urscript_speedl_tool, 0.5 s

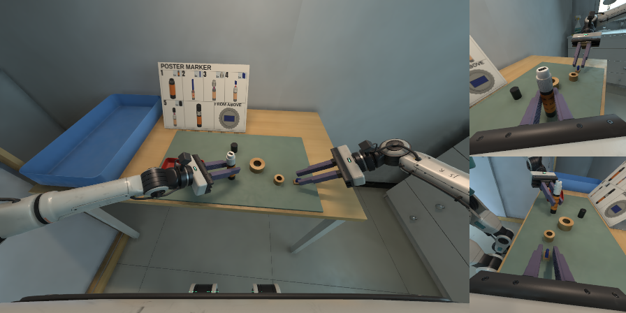R 239 472 314, -82 57 5, 7 0 100, 26. L -4 451 346, 80 37 48, 51 0 -86, 28. Base. Head 0 49. Camera 1279, 0 75 66, 100 0 0

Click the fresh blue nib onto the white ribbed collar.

speedl(in_tool([-0.002, 0.001, 0.005, 0.00, 0.00, 0.00]), a=5) # right
rq_move(255) # right
speedl(in_tool([0.000, 0.000, 0.000, 0.00, 0.00, 0.00]), a=5) # left
rq_move(255) # left
set_base([0.000, 0.000, 0.000])
set_head([0.00, 0.00])
